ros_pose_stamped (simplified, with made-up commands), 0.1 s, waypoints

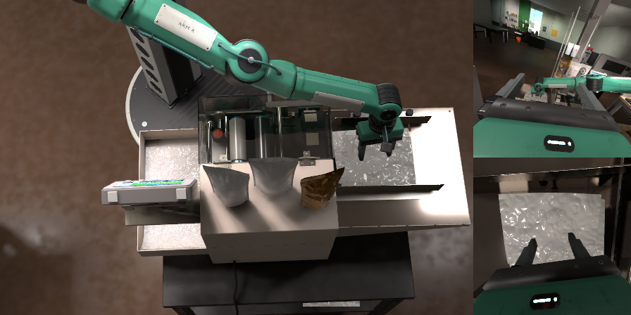R 730 40 939, 19 -22 -96, -60 -79 6, 66. L 421 330 1392, 69 -73 -7, -72 -69 11, 110. Camera 955 -613 2668, -27 21 -94, 73 69 -5
right_pose: {position: {x: 0.7304, y: 0.0402, z: 0.9389}, orientation: {x: 0.939, y: -0.312, z: 0.126, w: 0.076}}
right_gripper: {position: 0.0657}
left_pose: {position: {x: 0.4214, y: 0.3301, z: 1.3924}, orientation: {x: 0.687, y: -0.251, z: 0.610, w: 0.305}}
left_gripper: {position: 0.1100}

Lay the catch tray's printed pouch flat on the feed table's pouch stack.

right_pose: {position: {x: 0.7282, y: 0.0386, z: 0.9285}, orientation: {x: 0.939, y: -0.313, z: 0.122, w: 0.076}}
right_gripper: {position: 0.0718}
left_pose: {position: {x: 0.4233, y: 0.3306, z: 1.3919}, orientation: {x: 0.687, y: -0.251, z: 0.610, w: 0.304}}
